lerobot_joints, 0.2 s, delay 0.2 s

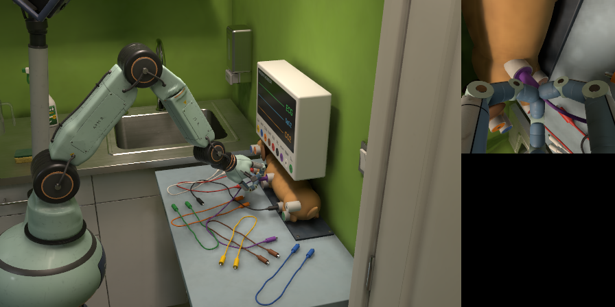R joints -9 29 116 -24 -24 -135, 595 141 74, 71 29 -64, -70 29 -65, 2, tips 0 -8 129, 9 4 132, -9 4 132. Torso joints 282. Camera 130 -1302 887, 23 88 -43, 97 -25 -1
{"j1.pos": -8.7, "j2.pos": 29.4, "j3.pos": 116.2, "j4.pos": -24.1, "j5.pos": -24.5, "j6.pos": -135.1, "grip.pos": 1, "thumb_x.pos": 0.0, "thumb_y.pos": -7.5, "thumb_z.pos": 129.2, "index_x.pos": 9.0, "index_y.pos": 3.9, "index_z.pos": 132.4, "middle_x.pos": -8.7, "middle_y.pos": 3.9, "middle_z.pos": 132.4, "t1.pos": 281.6}

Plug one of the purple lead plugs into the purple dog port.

{"j1.pos": -9.0, "j2.pos": 28.0, "j3.pos": 118.2, "j4.pos": -23.1, "j5.pos": -25.0, "j6.pos": -135.9, "grip.pos": 19, "thumb_x.pos": 0.0, "thumb_y.pos": -22.4, "thumb_z.pos": 133.4, "index_x.pos": 18.7, "index_y.pos": 10.6, "index_z.pos": 132.8, "middle_x.pos": -18.3, "middle_y.pos": 10.6, "middle_z.pos": 132.8, "t1.pos": 281.6}
